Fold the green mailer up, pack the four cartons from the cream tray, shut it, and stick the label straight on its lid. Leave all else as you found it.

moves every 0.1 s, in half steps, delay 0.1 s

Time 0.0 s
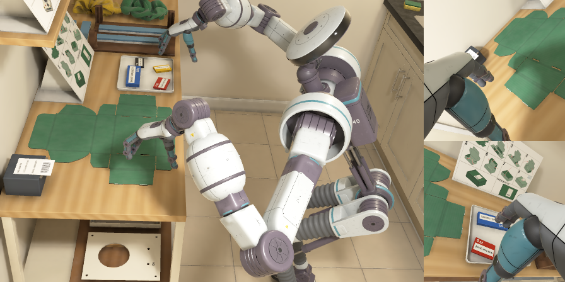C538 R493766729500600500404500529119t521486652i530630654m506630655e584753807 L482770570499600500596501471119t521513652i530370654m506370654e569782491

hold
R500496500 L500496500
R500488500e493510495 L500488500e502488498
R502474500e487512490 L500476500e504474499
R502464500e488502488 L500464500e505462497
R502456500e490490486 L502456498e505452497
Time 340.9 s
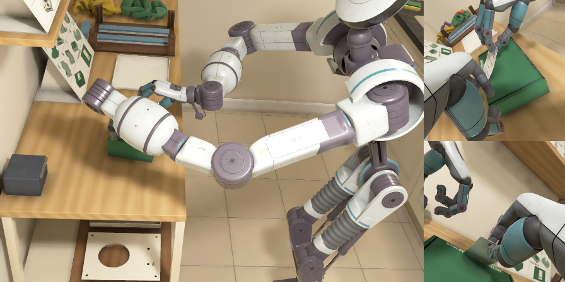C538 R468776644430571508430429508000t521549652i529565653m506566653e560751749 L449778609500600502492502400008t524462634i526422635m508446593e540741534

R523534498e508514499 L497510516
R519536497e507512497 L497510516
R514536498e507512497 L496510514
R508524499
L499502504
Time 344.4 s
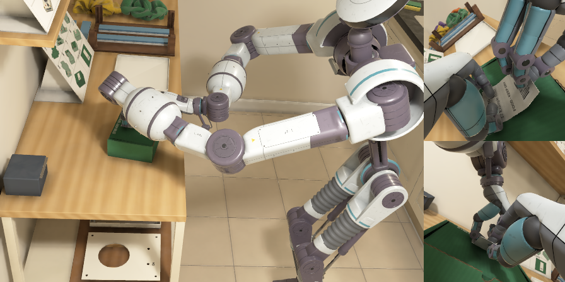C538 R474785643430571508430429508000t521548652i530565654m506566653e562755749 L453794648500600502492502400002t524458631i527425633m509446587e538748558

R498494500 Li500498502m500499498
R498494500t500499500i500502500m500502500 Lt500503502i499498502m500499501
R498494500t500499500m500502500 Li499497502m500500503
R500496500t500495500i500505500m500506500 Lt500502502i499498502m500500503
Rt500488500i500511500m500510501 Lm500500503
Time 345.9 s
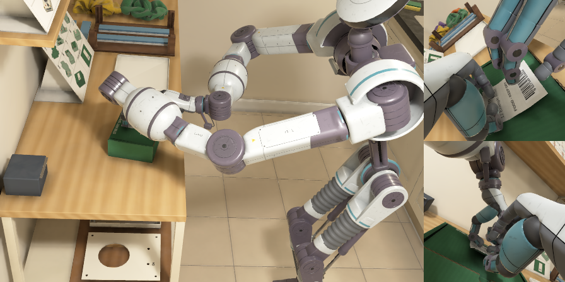C538 R476783643430571508430429508032t521529653i530581655m506581654e563755749 L453794648500600502492502400002t524458631i527425633m509446590e538748558

R518498499
R531496497e504500503
R548490494e504500503
R564482492e506502503
R558484491e506506503
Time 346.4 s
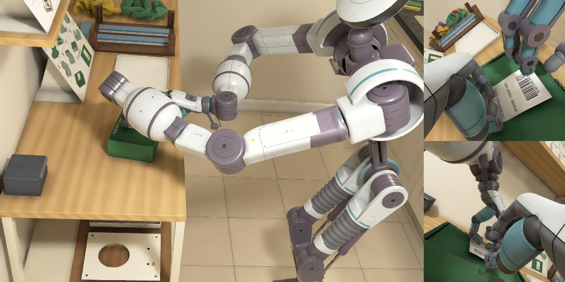C538 R484781642430571508430429508027t521534653i530581655m506581654e564755750 L453794648500600502492502400002t524458631i527425633m509446591e538748557

R531492495
R506500499
hold
hold
hold
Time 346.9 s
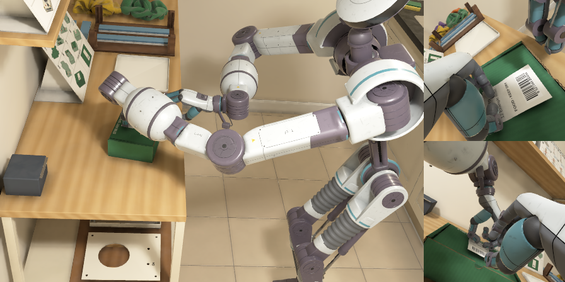C538 R491779641430571508430429508027t521535653i530581655m506581654e564756750 L453794648500600502492502400002t524458631i527425633m509446591e538748557

hold
hold
R496504499
hold
hold
hold
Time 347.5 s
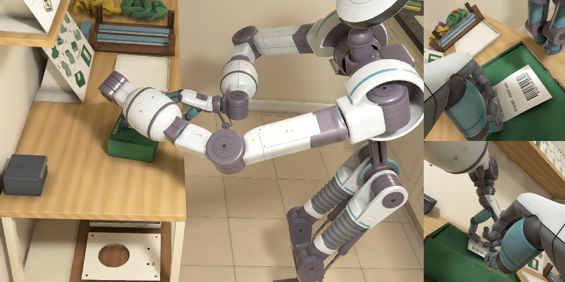C538 R490780641430571508430429508027t521535653i530581655m506581654e564756750 L453794648500600502492502400002t524458631i527425633m509446591e538748557

R516488541t500496500i500505500m500504500 L519516495
R531476582t500492500i500508500m500508500e556456580 L540516492
R530466612t500489500i500511500m500511500e575432601 L556516491e520528449
R518464614t500489500i500511500m500511500e577424598 L558516493t501504502i499497502e520528449
R498464613t500489500i500511500m500511500e581420590 L556516491e522528453
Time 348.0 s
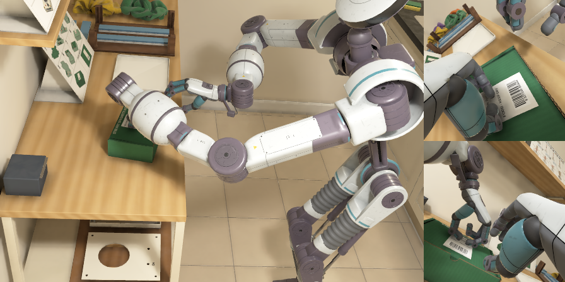C538 R496773660430571508430429508048t521524653i530593655m506593654e577745767 L462794647499600502492502400003t523459632i527424633m509446591e541752549

R482466611t500489500i500511500m500511500e580418580 L554514491e523528457
R472464609500500500500t500488500i500511500m500511500e582416572 L554514491
R472466611t500488500i500511500m500511500e583420562 L552514492
R474464611t500488500i500511500m500511500e582422554 L537514494
R475466603t500489500i500511500m500511500
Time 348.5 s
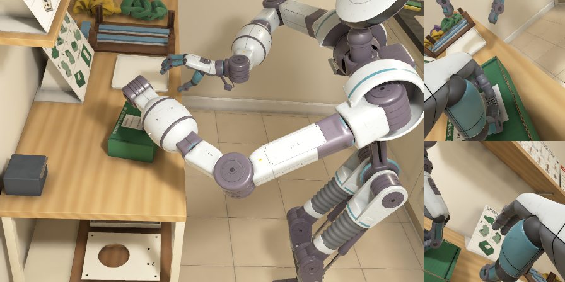C538 R490765688430571508430429508084t521506653i530610655m506610654e598724785 L474794645499600502492502400005t523460632i527423634m509446591e546757540

R483478568t501489500i500510500m500511500
Rt501489500i500510500m500511500
Rt500489500i500509500m500511500
Rt500491499i500507499m500510500
R498502500i500505499m500506500
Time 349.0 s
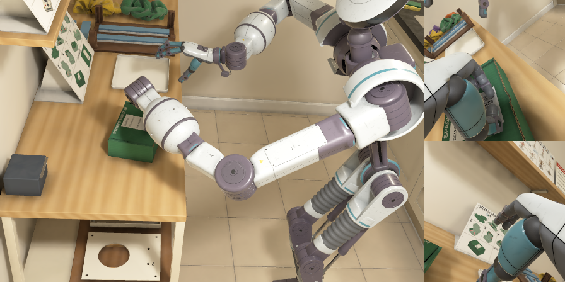C538 R488762697430571508430429508118t521488652i530626655m506628655e604719788 L474794645500600502492502400006t523460632i527423634m509446591e546757540

hold
L498512498
L478512500
L455512503
L439512504
L434514506
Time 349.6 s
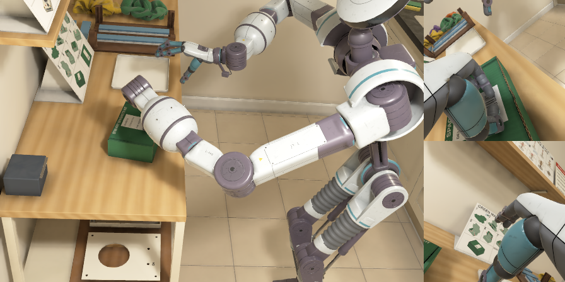C538 R488762697430571508430429508119t521486652i530629654m506630655e604719788 L469794646500600502492502400005t525460632i527423634m509446591e543755545

L432514505
L432514505
L432516505
L437516504
L455516503
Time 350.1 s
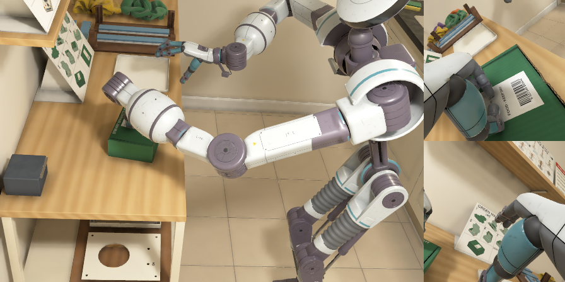C538 R488762697430571508430429508119t521486652i530629654m506630655e604719788 L454794648500600502492502400005t526460631i527424633m509446591e538747559

hold
hold
hold
L495474491500498500500t499504505i499496505e497486483
L499434482500494500500t501519517i496480517m500500501e494476463
